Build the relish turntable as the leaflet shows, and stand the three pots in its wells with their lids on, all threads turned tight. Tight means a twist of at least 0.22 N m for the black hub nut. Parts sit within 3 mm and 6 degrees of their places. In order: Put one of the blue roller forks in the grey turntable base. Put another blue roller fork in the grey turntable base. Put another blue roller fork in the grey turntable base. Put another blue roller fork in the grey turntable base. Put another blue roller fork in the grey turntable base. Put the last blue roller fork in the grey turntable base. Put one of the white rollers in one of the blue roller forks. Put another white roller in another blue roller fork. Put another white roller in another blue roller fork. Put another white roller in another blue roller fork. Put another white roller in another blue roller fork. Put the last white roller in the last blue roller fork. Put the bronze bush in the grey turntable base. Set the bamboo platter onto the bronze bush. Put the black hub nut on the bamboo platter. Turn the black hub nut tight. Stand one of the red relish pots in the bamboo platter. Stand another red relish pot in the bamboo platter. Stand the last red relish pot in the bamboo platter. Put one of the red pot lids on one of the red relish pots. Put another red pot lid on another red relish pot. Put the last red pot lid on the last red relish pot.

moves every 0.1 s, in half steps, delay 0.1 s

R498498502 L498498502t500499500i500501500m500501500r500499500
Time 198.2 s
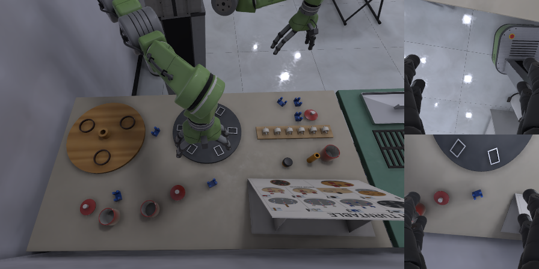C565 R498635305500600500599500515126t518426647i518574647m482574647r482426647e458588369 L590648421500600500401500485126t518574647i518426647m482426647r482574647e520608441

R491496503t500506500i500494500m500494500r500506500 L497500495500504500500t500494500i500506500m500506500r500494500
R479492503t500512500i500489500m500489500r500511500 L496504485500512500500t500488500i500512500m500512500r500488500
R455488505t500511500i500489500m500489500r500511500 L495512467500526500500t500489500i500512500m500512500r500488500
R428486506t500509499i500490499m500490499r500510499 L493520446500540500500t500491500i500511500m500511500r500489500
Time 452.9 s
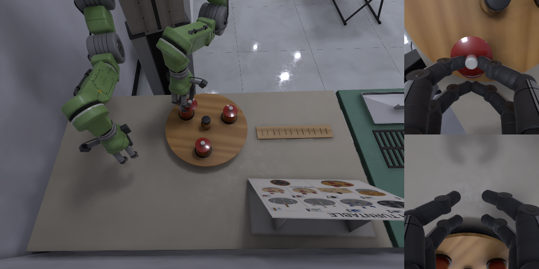C565 R432658310500600500449500586026t518479647i518521647m482521647r482479647e419615383 L477656361501600500467500406010t519512646i518486646m482495643r482506643e508621426

L482506508
L494502504
hold
hold
hold
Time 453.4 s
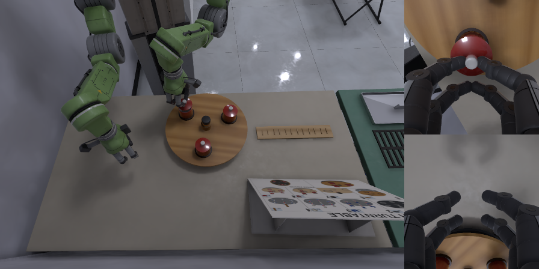C565 R432658310500600500449500586026t518479647i518521647m482521647r482479647e419615383 L475657362500600500467500406010t519512646i518486646m482495643r482506643e507621426

hold
hold
L502500505
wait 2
L499498502
hold
L499504502
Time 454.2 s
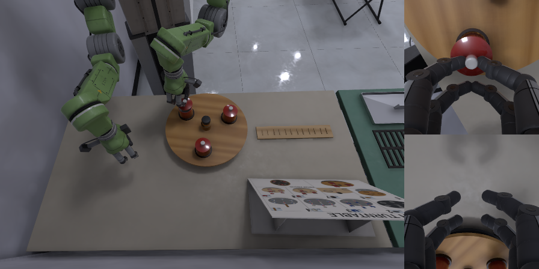C565 R432658310500600500449500586026t518479647i518521647m482521647r482479647e419615383 L475657362500600500467500406010t519512646i518486646m482495643r482506643e507622426

L497516501
L496520500
L498512499
L499508502e502500505
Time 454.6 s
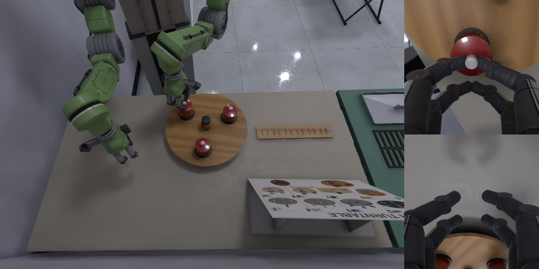C565 R432658310500600500449500586026t518479647i518521647m482521647r482479647e419615383 L474661362500600500467500406010t519512646i518486646m482495643r482506643e507624426

L501508503e504498508
L500508504e504500506
Le503502503
hold
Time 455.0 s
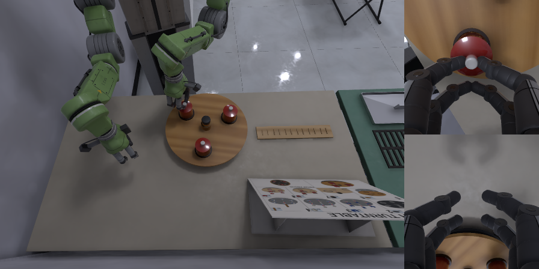C565 R432658310500600500449500586026t518479647i518521647m482521647r482479647e419614383 L474662362500600500467500406010t519512646i518486646m482495643r482506643e508624427

hold
Lt500493498i500509497m500506498r500494498
Re500502500 L499498502t500501500i500501500m500501500r500499500e501492503
Li500499500m500499500r500501500
Lt500501500i500499500m500499500r500501500
Lt500501499i500498499m500498499r500502499
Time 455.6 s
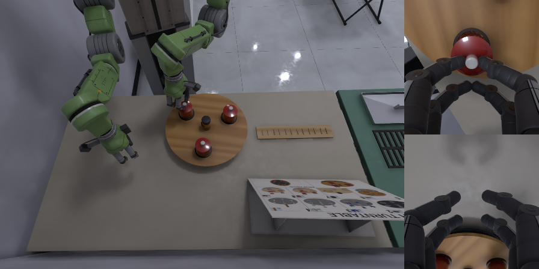C565 R432658310500600500449500586026t518479647i518521647m482521647r482479647e419615383 L474662362500600500467500406014t519514647i518485646m482493644r482508644e508622427

L502496501t500499499i500501499m500501499r500499499
L501480503t500505500i500495500m500494500r500506500
L502464501t500511500i500489500m500485502r500514502
L505452491t500516501i500483501m500478503r500521503
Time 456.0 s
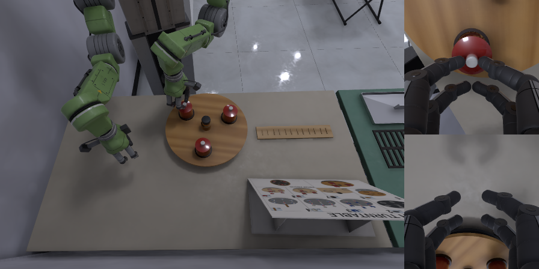C565 R432658310500600500449500586026t518479647i518521647m482521647r482479647e419615383 L475658362500600500467500406023t519520646i518480646m482488644r482513644e508620427

L515448478t500518500i500481500m500476502r500523502
L530454456i500487500m500482501r500518501
L545466436i500493500
L552476425m500495500
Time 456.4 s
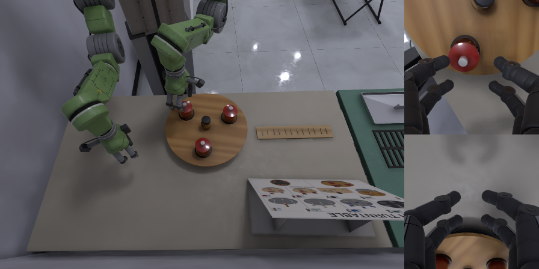C565 R432658310500600500449500586026t518479647i518521647m482521647r482479647e419615383 L480649353500600501467500406058t519537646i518463646m482464646r482536646e506613420

L549482427t500501500
L538488446
L525492467
L511496487
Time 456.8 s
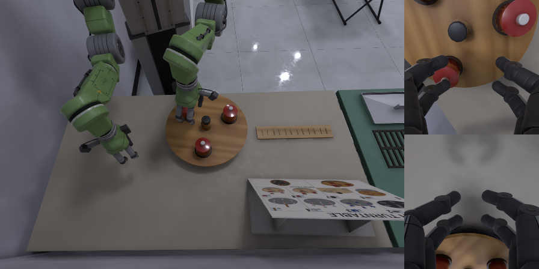C565 R432658310500600500449500586026t518479647i518521647m482521647r482479647e419615383 L488647341500600501467501406059t519538646i518462646m482463646r482538646e505610411

hold
hold
hold
L512494502
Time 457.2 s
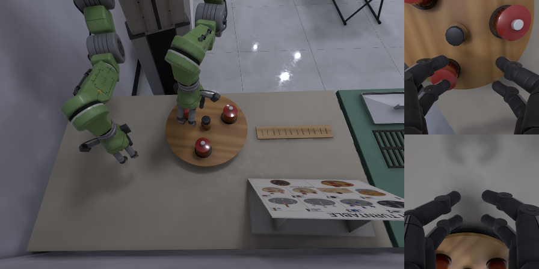C565 R432658310500600500449500586026t518479647i518521647m482521647r482479647e419615383 L489647340500600500467500406059t519538646i518462646m482463646r482538646e505610411

Re501502498 L527486502e506480507
L552480504500498500500
L574476507
L598478511
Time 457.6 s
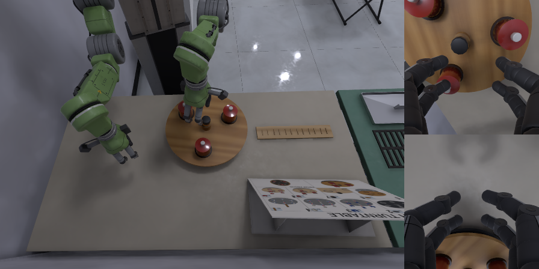C565 R432658310500600500449500586026t518479647i518521647m482521647r482479647e419615383 L498643341500600500468500405059t519538646i518462646m482463646r482538646e507606413

L613478513500498500500
L620484517
L621488520499498497500
L619492524499498497500e521500501
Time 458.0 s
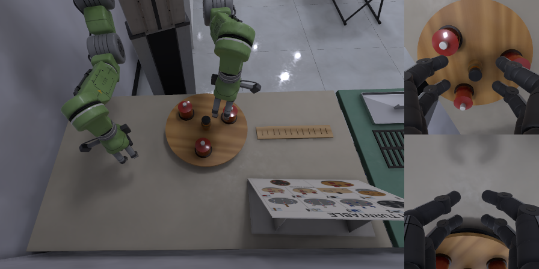C565 R432658310500600500449500586026t518479647i518521647m482521647r482479647e419615383 L522640343499600500469500405059t519538646i518462646m482463646r482538646e511602416

L619494525501498498500e521506495
L619498530501498498500e524502494
L618500534e526496495
L616502537501498498500
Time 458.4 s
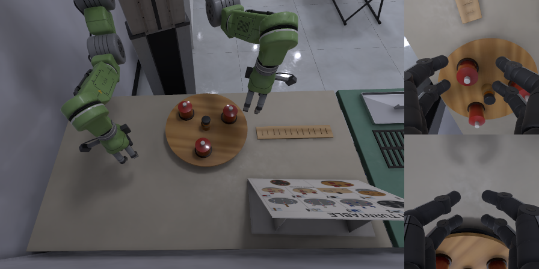C565 R432658310500600500449500586026t518479647i518521647m482521647r482479647e419615383 L547639349499600500470500405059t519538646i518462646m482463646r482538646e516602415

L615504541
L614506543501498498500
L611506546
L599504544499498497500
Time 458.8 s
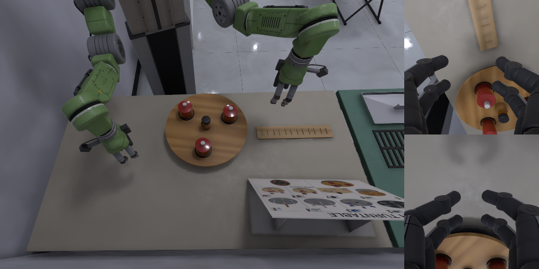C565 R432658310500600500449500586026t518479647i518521647m482521647r482479647e419615383 L570641358499600500471500404059t519538646i518462646m482463646r482538646e523601413

L581506539
L556504527501498496500
L533502519
L514500509
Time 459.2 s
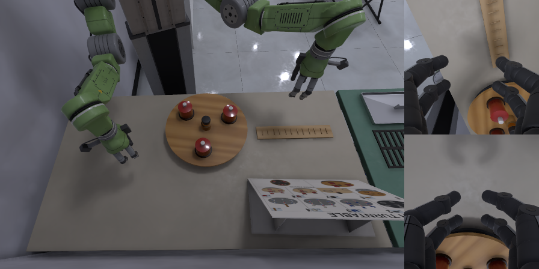C565 R432658310500600500449500586026t518479647i518521647m482521647r482479647e419615383 L583642364500600500472500404059t519538646i518462646m482463646r482538646e528601413

hold
hold
hold
hold
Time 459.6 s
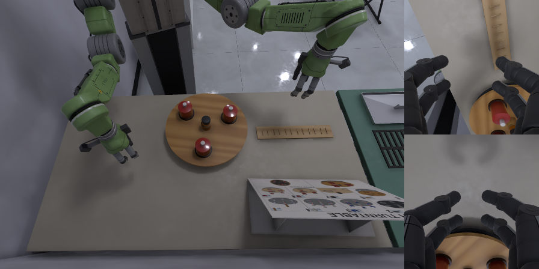C565 R432658310500600500449500586026t518479647i518521647m482521647r482479647e419615383 L584642364500600500473500404059t519538646i518462646m482463646r482538646e529601413

hold
hold
hold
L497498501
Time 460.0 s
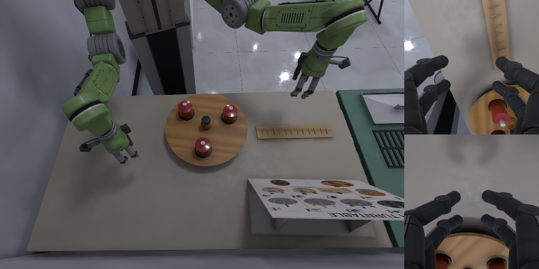C565 R432658310500600500449500586026t518479647i518521647m482521647r482479647e419615383 L584642364500600500473501404059t519538646i518462646m482463646r482538646e529601413

hold
hold
hold
hold
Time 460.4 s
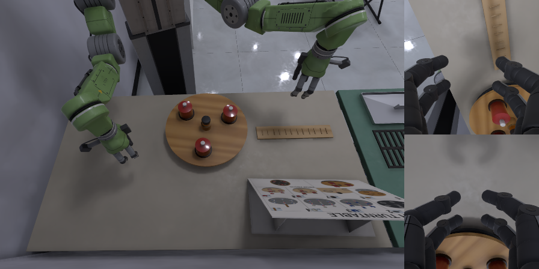C565 R432658310500600500449500586026t518479647i518521647m482521647r482479647e419615383 L584642364500600500473501404059t519538646i518462646m482463646r482538646e529601413

done
